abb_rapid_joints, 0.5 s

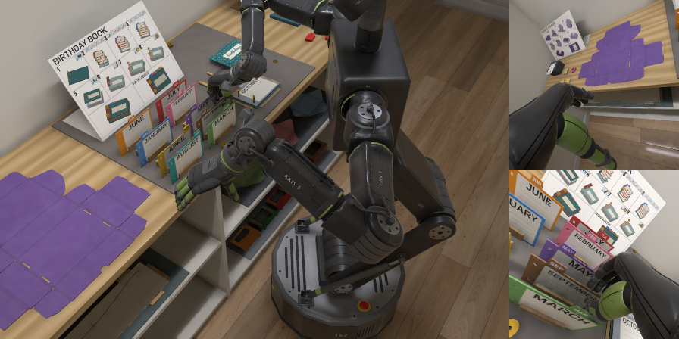R joints 94 39 -107 129 -132 102 -54, 427 -174 910, 9 -6 -99, 82 -56 11, 15, tips 15 32 124, 21 62 125, 4 62 126, -12 63 121, -28 64 109. L joints 91 88 -61 119 85 -84 31, 402 390 1098, 0 -1 -100, -100 0 0, 96, tips 15 12 123, 21 -106 124, 4 -106 125, -13 -107 122, -28 -104 102. Torso joints 395. Base. Camera 274 1145 1990, 2 -69 -73, -100 -2 -2
T_ROB_R: MoveAbsJ [93.7,38.6,-107.3,129.3,-132.3,102.4,-54.1], vmax, fine, tool0;
T_ROB_R: g_MoveTo 15.3;
T_ROB_R: Set_thumb [14.6,31.7,124.2];
T_ROB_R: Set_index [21.0,61.8,125.1];
T_ROB_R: Set_middle [3.8,62.0,125.5];
T_ROB_R: Set_ring [-12.2,62.8,121.1];
T_ROB_R: Set_little [-27.6,64.2,109.1];
T_ROB_L: MoveAbsJ [90.8,88.1,-61.4,118.7,85.4,-83.7,30.9], vmax, fine, tool0;
T_ROB_L: g_MoveTo 96.0;
T_ROB_L: Set_thumb [15.1,12.0,123.1];
T_ROB_L: Set_index [21.1,-105.7,124.2];
T_ROB_L: Set_middle [4.0,-106.2,125.3];
T_ROB_L: Set_ring [-12.5,-106.9,121.5];
T_ROB_L: Set_little [-28.1,-104.4,102.2];
Set_torso [395.1];
Set_base [0.0,0.0,0.0];

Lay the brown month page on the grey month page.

T_ROB_R: MoveAbsJ [92.5,38.4,-108.3,128.9,-133.9,101.9,-53.5], vmax, fine, tool0;
T_ROB_R: g_MoveTo 10.7;
T_ROB_R: Set_thumb [15.3,35.9,124.9];
T_ROB_R: Set_index [21.0,57.8,126.1];
T_ROB_R: Set_middle [3.8,56.0,125.6];
T_ROB_R: Set_ring [-12.2,58.8,121.2];
T_ROB_R: Set_little [-27.6,59.2,109.1];
T_ROB_L: MoveAbsJ [90.8,88.2,-61.4,118.7,85.4,-83.7,30.8], vmax, fine, tool0;
Set_base [0.0,0.2,0.0];
